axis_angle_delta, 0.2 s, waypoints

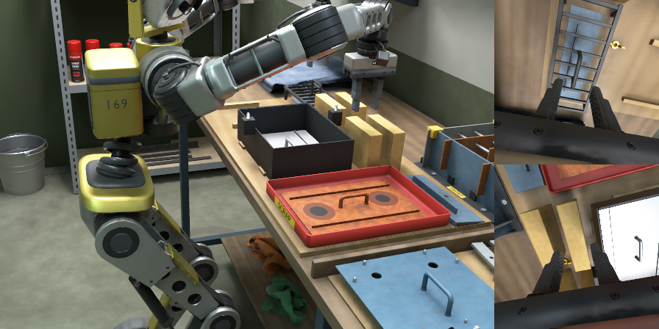R 494 -161 163, 0 0 -100, -100 -1 0, 40. L 540 228 161, 0 0 -100, -100 -2 0, 40. Base. Camera -150 -1295 601, 27 86 -43, 96 -29 2

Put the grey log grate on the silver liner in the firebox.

left position: 0.1 -0.1 -1.5; rotation: -0.26 -0.97 0.01 0.2
base: 0.0 0.0 0.0
